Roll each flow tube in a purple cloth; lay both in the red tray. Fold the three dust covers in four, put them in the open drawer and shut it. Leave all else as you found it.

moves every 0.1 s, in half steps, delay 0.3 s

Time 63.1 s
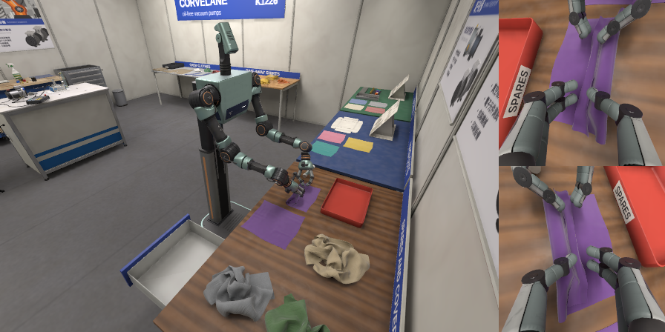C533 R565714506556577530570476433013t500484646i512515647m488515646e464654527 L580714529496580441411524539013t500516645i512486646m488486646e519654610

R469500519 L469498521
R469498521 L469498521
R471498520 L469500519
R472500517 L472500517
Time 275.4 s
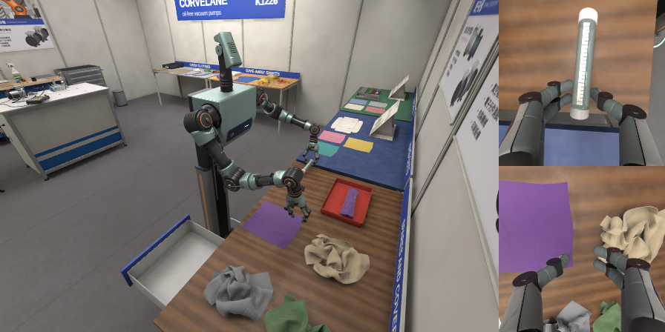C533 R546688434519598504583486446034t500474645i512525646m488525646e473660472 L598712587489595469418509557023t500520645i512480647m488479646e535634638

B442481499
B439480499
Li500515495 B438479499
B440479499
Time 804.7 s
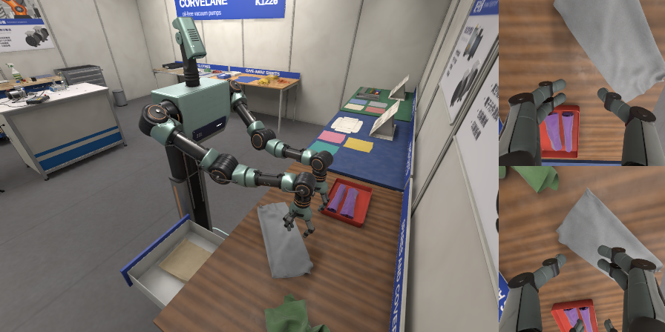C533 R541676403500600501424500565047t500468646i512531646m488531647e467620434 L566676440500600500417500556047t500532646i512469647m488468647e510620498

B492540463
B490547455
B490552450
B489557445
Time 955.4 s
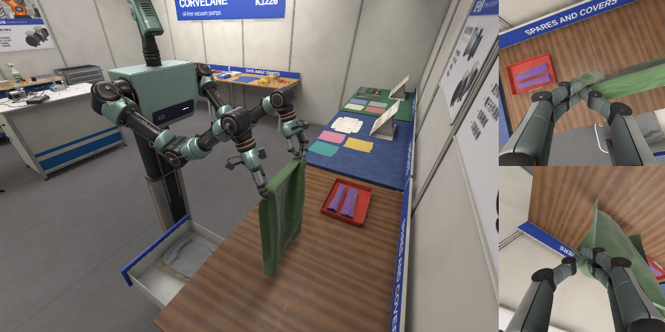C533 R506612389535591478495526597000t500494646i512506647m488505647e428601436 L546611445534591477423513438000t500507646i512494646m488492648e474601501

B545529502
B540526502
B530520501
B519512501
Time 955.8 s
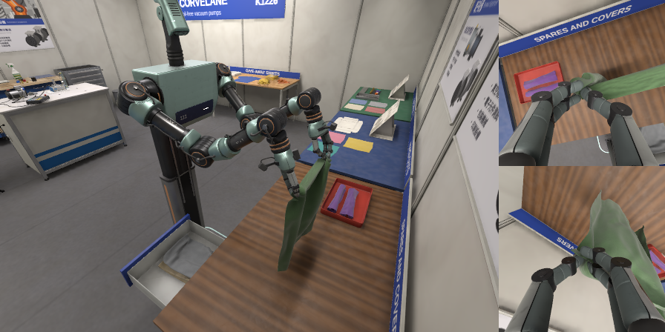C533 R534613389534592478494526596000t500494646i512506647m488505647e450601435 L573613445533591477423512437000t500507646i512494646m488492648e496601501

B507504501
hold
hold
hold
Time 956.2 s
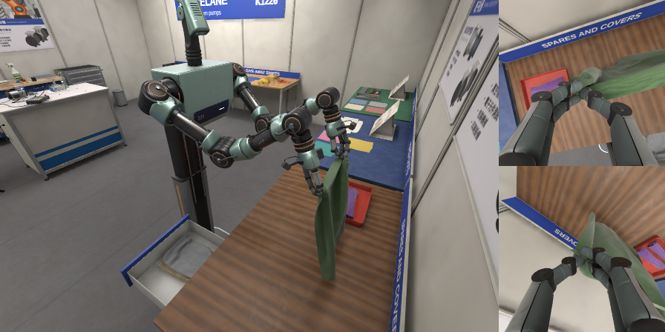C533 R548613389534591478493526596000t500494646i512506647m488505647e467602436 L587613446533591477423512437000t500507646i512494646m488492648e512602501

hold
hold
hold
R497498503
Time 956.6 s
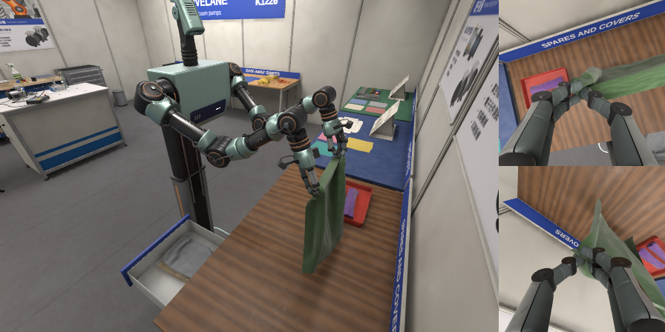C533 R545612389534591478494526596000t500494646i512506647m488505647e467601436 L584612445534591477424513437000t500507646i512494646m488492648e512602501

hold
hold
hold
R498498501
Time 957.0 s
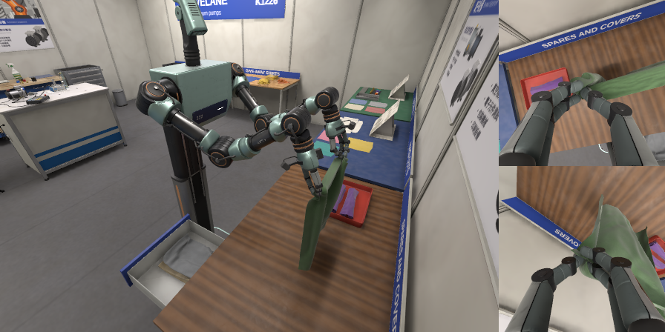C533 R547613389534591478493526596000t500494646i512506647m488505647e468601435 L586613445534591477424512437000t500507646i512494646m488492648e513602501

hold
R502500499 L502500499498496501500
R502502495 L504502494496490501500
R503502490 L505502492495488504500
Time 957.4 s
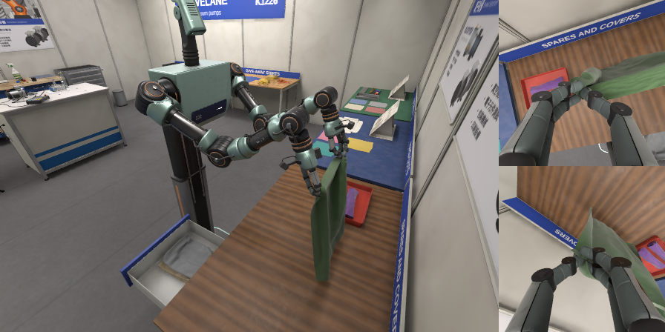C533 R546612389534591478494526596000t500494646i512506647m488505647e468601436 L585612445534591477424512437000t500507646i512494646m488492648e513602501

R505502490 L505502492495486504500
R505502490500502500500 L507502491494486502500
R505504490 L507504491494486502500
R505504492 L508504493495486504500
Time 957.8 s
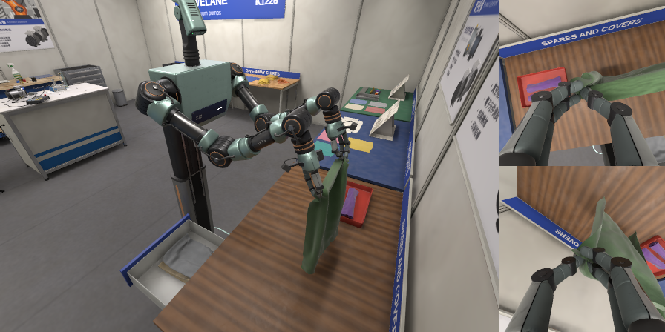C533 R548613387534591478494526596000t500494646i512506647m488505647e468601434 L587613443533591477428509431000t500506646i512494646m488492648e514601501

R507502491 L508502493495486504500
R506502489499502498500 L507502491494486502500
R505502490 L507504491494486502500
R502502493 L504502494494490502500
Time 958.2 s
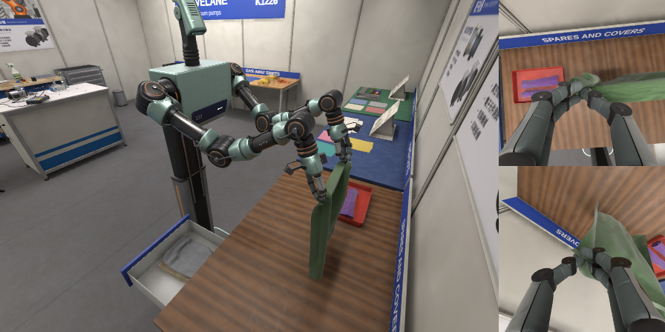C533 R550615385533592477494526596000t500494646i512506647m488505647e468599432 L589615441533591477436504423000t500506646i512494646m488492648e515599500

hold
hold
R497498503 L497498503500500500500
hold
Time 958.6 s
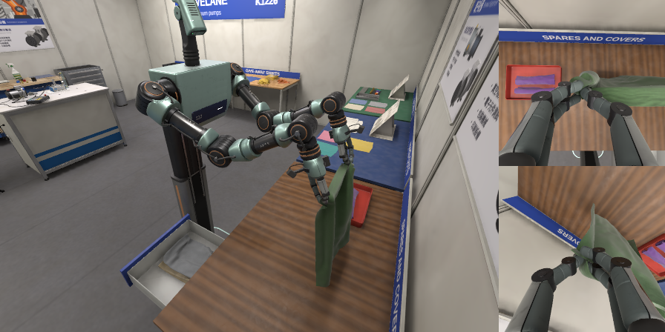C533 R551616383534591477495526596000t500494646i512506647m488505647e468598431 L591616439534591477443500418000t500506646i512494646m488492648e516597500

hold
hold
hold
hold
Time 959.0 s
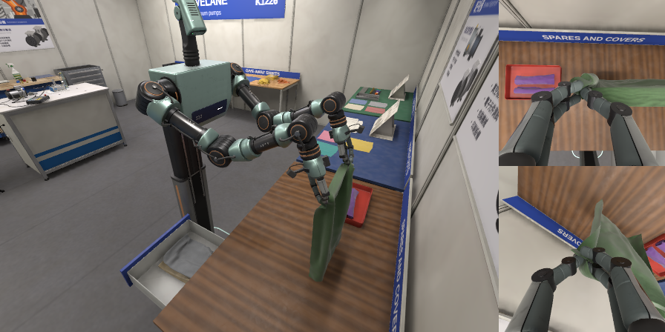C533 R551616383534591477495526596000t500494646i512506647m488505647e468598431 L590616439533591477443500418000t500506646i512494646m488492648e516597500

hold
hold
hold
hold
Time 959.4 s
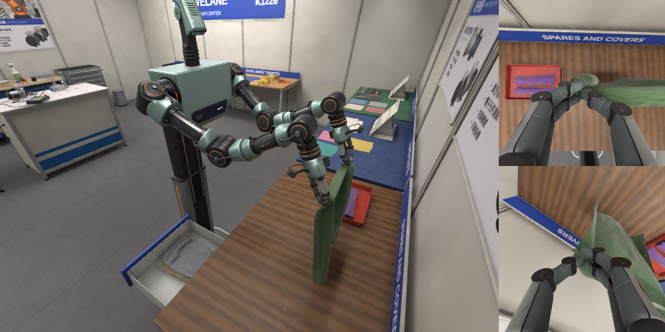C533 R551616383534591477495526596000t500494646i512506647m488505647e468598431 L591616439533591477443500418000t500506646i512494646m488492648e516597500

hold
hold
hold
hold
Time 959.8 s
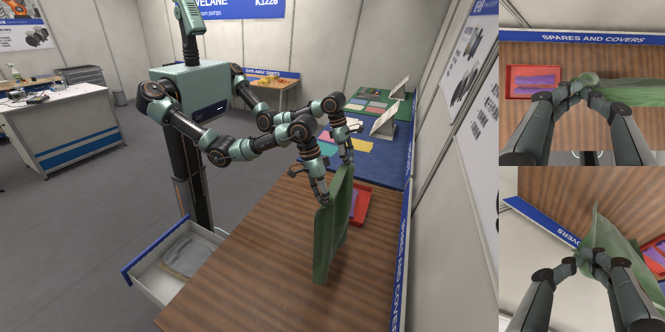C533 R551616383534591477495526596000t500494646i512506647m488505647e468598431 L591616439533591477443500418000t500506646i512494646m488492648e516597500

hold
hold
R494514502501500502500 L495514504
R491530504 L491530505501500502500
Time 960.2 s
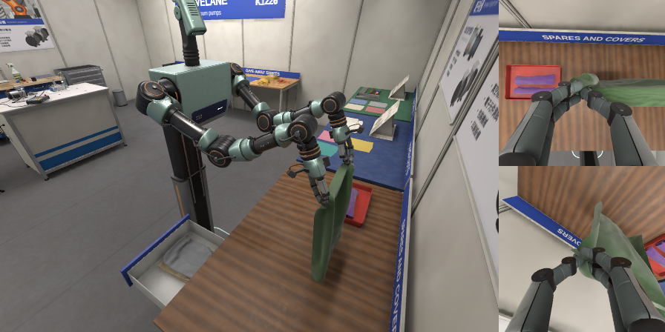C533 R551616383534591477495526596000t500494646i512506647m488505647e468598431 L591616439533591477443500418000t500506646i512494646m488492648e516597500

R489538504501500502500 L488538507
R490536506 L486536508503500501500
R483536511503500501500 L482536514501500504500
R474532516503500503500 L477532518500500506500
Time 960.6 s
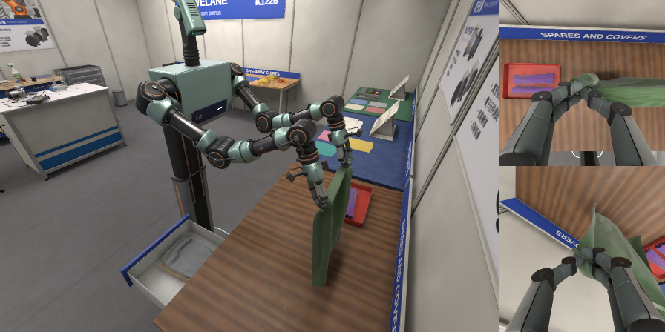C533 R550620383533592478495526597000t500494646i512506647m488505647e467599431 L590620439533592477443500418000t500506646i512494646m488492648e515599501

R471532520504500505500 L472534522500500506500
R471532520506500504500 L470532522500500506500
R471532520505502502500 L471532520500500506500
R472532517503502503500 L473532519500500506500
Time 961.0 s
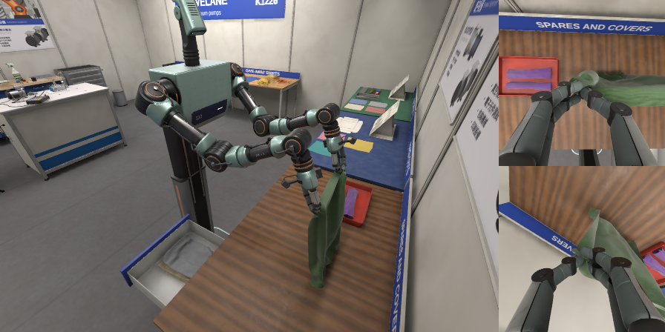C533 R546629386531593479494524597000t500494646i512506647m488505647e464605434 L586629442530593478443498418000t500506646i512494646m488492648e512604503

R473534519504500505500 L473534519500500506500
R471534520506500504500 L474534521500500506500
R471532520505500502500 L472534522500500506500
R471532518505500502500 L471532520500500506500
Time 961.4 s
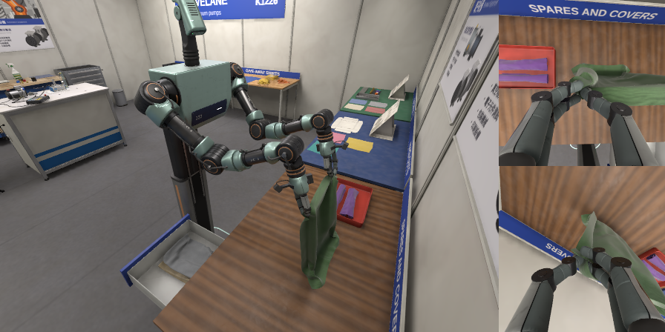C533 R541637390528594483494520598000t500494646i512506647m488505647e460610437 L579636446525594478443496418000t500506646i512494646m488492648e507610505

R473530519507500502500 L473530519498502507500
R472530517508500499500 L473530519495502508500
R471532518510500498500 L474532521495500508500
R471530518510500498500 L474532521495500510500
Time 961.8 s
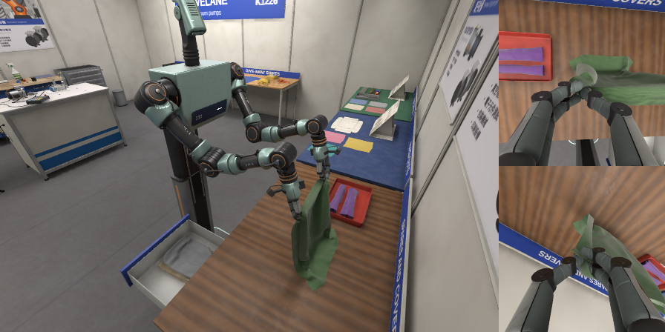C533 R535644394526596487493515599000t500494646i512506647m488505647e456616440 L574644450520595478443493418000t500506646i512494646m488492648e503616509

R472530517510498498500 L473530519495500510500
R472530517510498498500 L474530521495500508500
R472530517510500498500 L473530519495502508500
R471530518511500500500 L473530519495502508500
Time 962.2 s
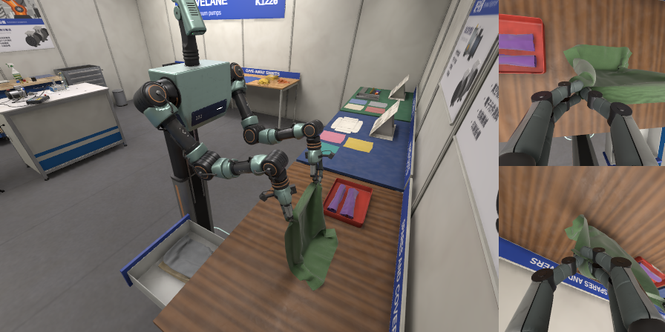C533 R529651398528596494493508599000t500494646i512506647m488505647e450621442 L568651454513596474444486419000t500506646i512494646m488492648e500620514

R471530518511500500500 L474530521495500508500
R474526516508500499500 L475528518497500508500
R483518511 L484518513498502505500
R494504502502500499500
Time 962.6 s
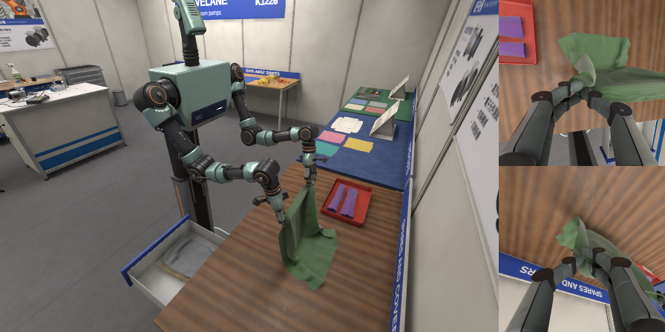C533 R523659402528596502492500600000t500494646i512505647m488505647e443625443 L562659458507595470444479420000t500506646i512494646m488492648e496625520

hold
hold
hold
hold
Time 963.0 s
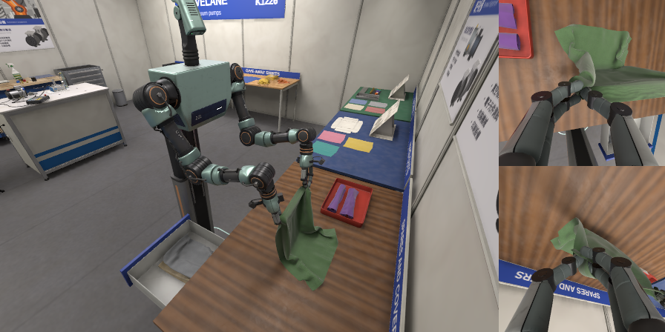C533 R521662403529596505493497600000t500494646i512505647m488505647e440627443 L560662460504595468444476420000t500506646i512494646m488492648e495627523

L497496503
R497498503
L499498503
L499498503
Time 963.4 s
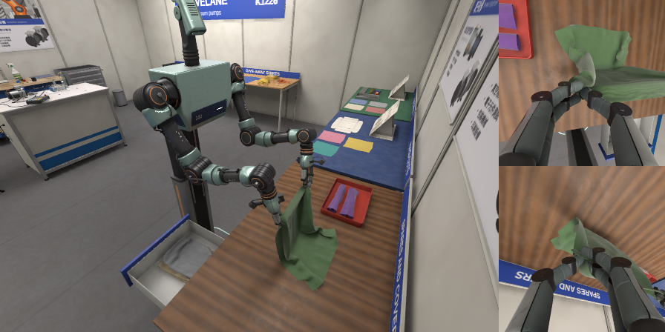C533 R521662403529596505493497600000t500494646i512505647m488505647e440627443 L560662460504595469444476420000t500506646i512494646m488492648e495627523

hold
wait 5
R500498500 L500498500
R503498497 L504498499 B498500500
R507498495 L507498497 B495500500
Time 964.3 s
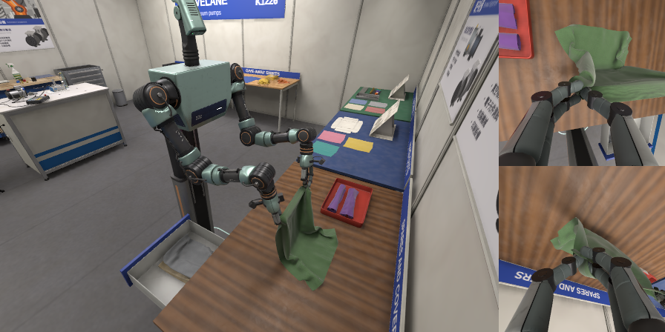C533 R521662403529596505492497600000t500494646i512505647m488505647e440627443 L560662460504595469444476420000t500506646i512494646m488492648e495627523

R509498495 L509498495 B493500500
R510496492 L510496494 B491500500
R513496490 L514496492 B489500500
R517496489 L519496488 B488500500
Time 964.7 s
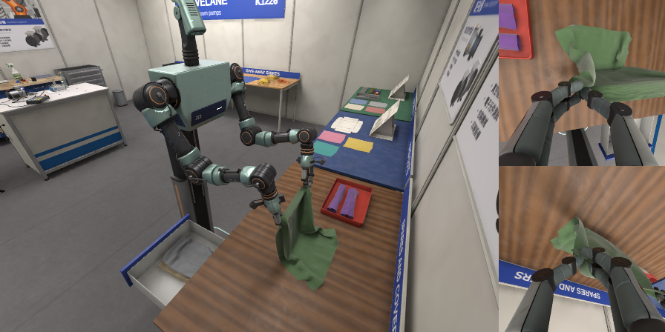C533 R521662403528596505492497600000t500494646i512505647m488505647e440627443 L560662460504595469444476420000t500506646i512494646m488492648e495627523

R520496486 L521498488 B487499500
R524498484 L525498486 B486499500
R524498484 L524498484 B485500500
R522496485 L522496485 B485500500
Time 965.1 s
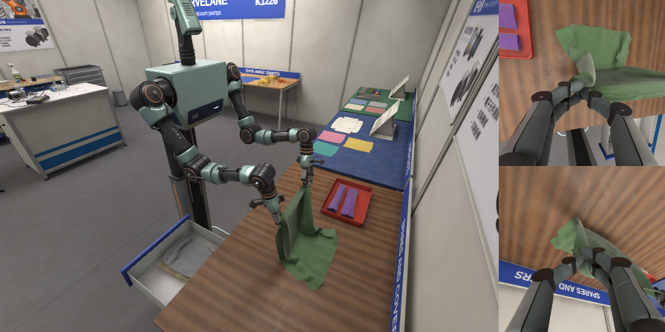C533 R521662403529596505492497600000t500494646i512505647m488505647e439625443 L560662460504595469444476420000t500506646i512494646m488492648e495625524

R524496484 L523496487 B484500500
R524496484 L525496486 B484500500
R520498486 L523498487 B485500499
R520498486 L521498488 B487499499
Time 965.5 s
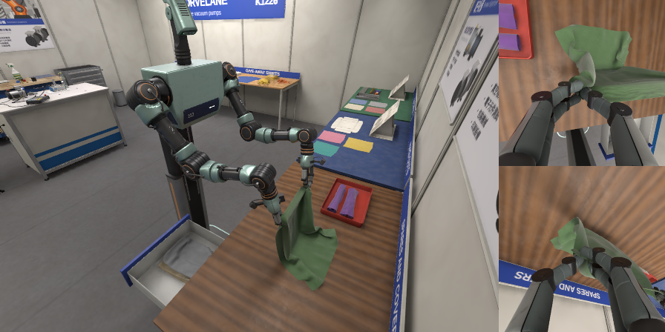C533 R521662403528596505492497600000t500494646i512505647m488505647e438621442 L560662460504595469444476420000t500506646i512494646m488492648e495621525

R520498486 L521498488500498500500 B487499500
R516498487 L519498488 B489500500
R513498490 L513498490 B490500500
R510496494 L510496494 B492500500
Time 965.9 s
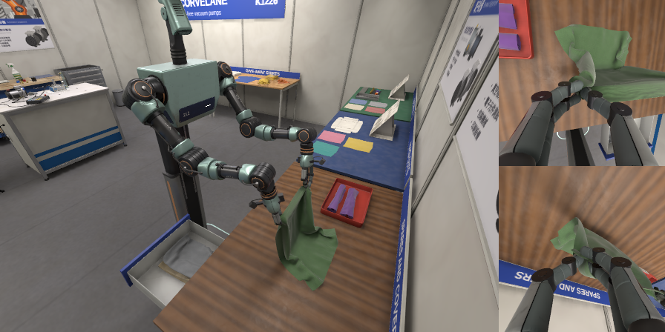C533 R521662403529596505493497600000t500494646i512505647m488505647e437616442 L560662460504595469444476420000t500506646i512494646m488492648e495616526

R507496497 L507496497 B494500500
R503498497 L504498499 B496500500
R501498497
L500498500
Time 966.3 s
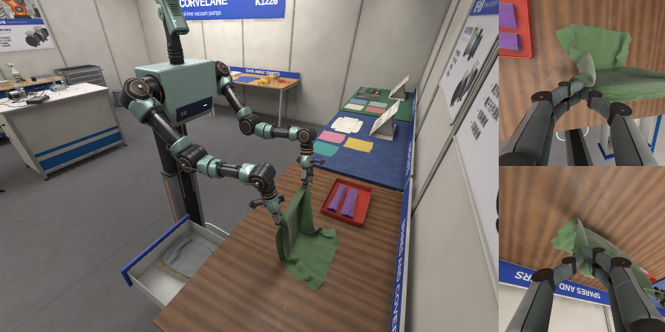C533 R521662403529596505493497600000t500494646i512505647m488505647e436613442 L560662460504595469445476420000t500506646i512494646m488492648e495613527

R498498501
hold
hold
hold
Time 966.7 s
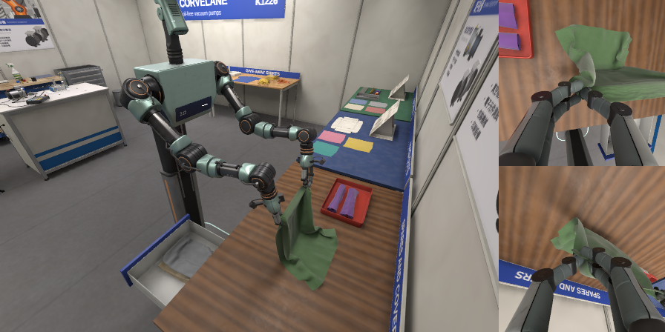C533 R521662403529596505493497600000t500494646i512505647m488505647e436611442 L560662460504595469445476420000t500506646i512494646m488492648e495612527

hold
hold
hold
R487510510497500503500 L487510510504500500500
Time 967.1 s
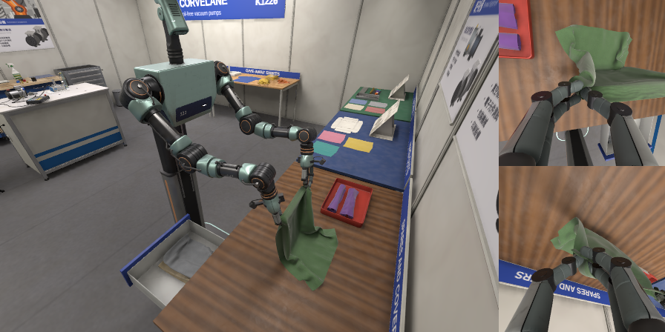C533 R521662403529596505493497600000t500494646i512505647m488505647e436612442 L560662460504595469445476420000t500506646i512494646m488492648e494612527

R473524519497500508500 L472524517508500499500
R468530523497500510500 L468530521510502498500
R468528521495500510500 L468528521510502498500
R470530522495498510500 L468528521511500500500
R472528522495498508500 L469530521511500500500
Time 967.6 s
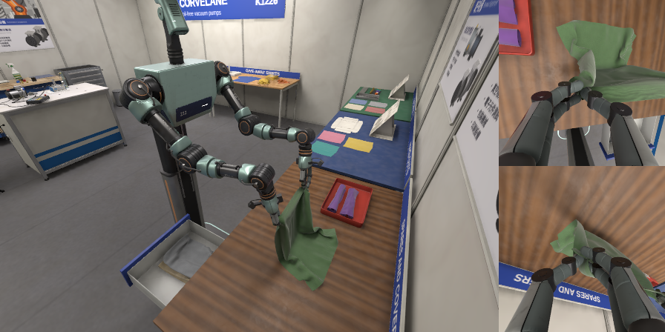C533 R518665405526597503493498600000t500494646i512505647m488505647e434614444 L558665462504596472445478419000t500506646i512494646m488492648e492614528

R471528520495500508500 L471530520513502499500
R469530521495500510500 L469530521513502499500
R470528522495500510500 L469528521510500498500
R470528522497500510500 L469528521508500499500
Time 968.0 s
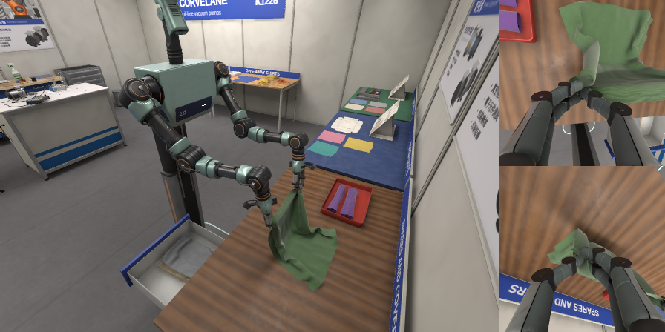C533 R512672409519598500492501600000t500494646i512505647m488505647e432618449 L551672466504598479444485418000t500506646i512494646m488492648e486618528

R469530521502500506500 L470528522506502504500
R471528520507498502500 L472528522502502506500
R469528519509498501500 L472528522498500507500
R469528519509500501500 L470528522498500507500
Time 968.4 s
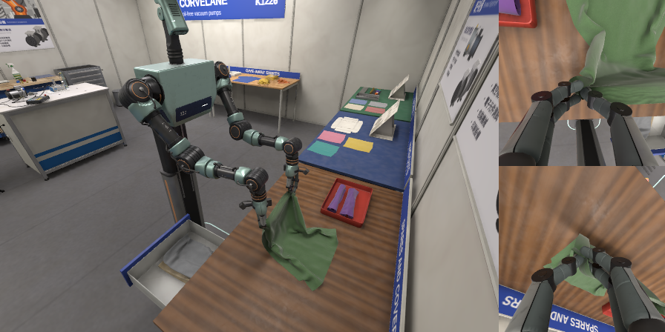C533 R506679414511599497491504600000t500494646i512505647m488505647e429621455 L545679471505599487444492418000t500506646i512494646m488492648e480621529

R469528519509500501500 L470528522498502507500
R469528519508500499500 L471528520498502507500
R471526518508500499500 L471528520499500509500
R471528520509500501500 L472528522499500509500
